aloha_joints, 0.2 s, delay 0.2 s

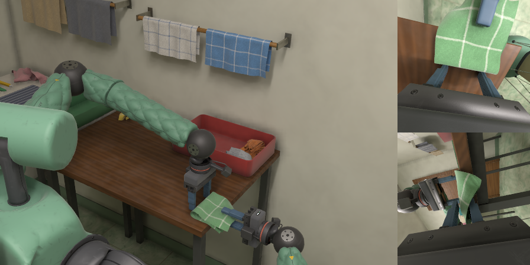R joints 16 48 -19 120 -49 57 -156, 612 -174 7, -1 100 0, 0 0 -100, 25. L joints 105 23 -104 115 99 -78 -1, 619 -73 16, 0 1 -100, -100 1 0, 70. Torso joints 456. Camera -357 -710 903, 73 48 -48, 56 -83 2
[1.836, 0.394, -1.808, 2.001, 1.732, -1.355, -0.017, 0.63, 0.279, 0.843, -0.326, 2.092, -0.859, 0.986, -2.720, 0.22, 0.456]

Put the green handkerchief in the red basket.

[1.836, 0.394, -1.808, 2.001, 1.732, -1.355, -0.017, 0.63, 0.273, 0.850, -0.312, 2.092, -0.848, 0.995, -2.721, 0.22, 0.456]
